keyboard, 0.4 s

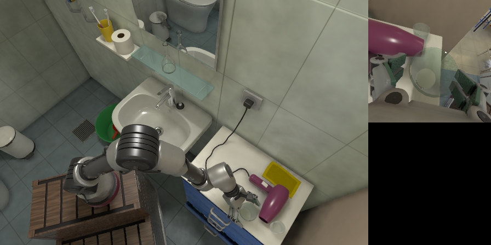R 216 1053 135, 48 74 -48, -71 0 -71, 106. Camera 1112, -4 87 49, 100 5 0

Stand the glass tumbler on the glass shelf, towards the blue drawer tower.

> r1 x58
